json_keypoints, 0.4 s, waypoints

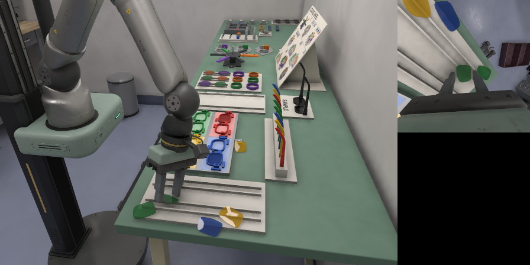R 440 -282 30, -15 -24 -96, -57 -77 28, 42. Camera 622 -803 522, -17 84 -51, 98 18 -3
{"arm": {"points": [457.1, -252.5, 145.1, 457.1, -258.0, 21.3, 422.2, -305.8, 38.8]}}

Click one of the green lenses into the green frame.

{"arm": {"points": [457.2, -253.4, 144.2, 457.2, -258.8, 20.4, 422.3, -306.7, 37.9]}}
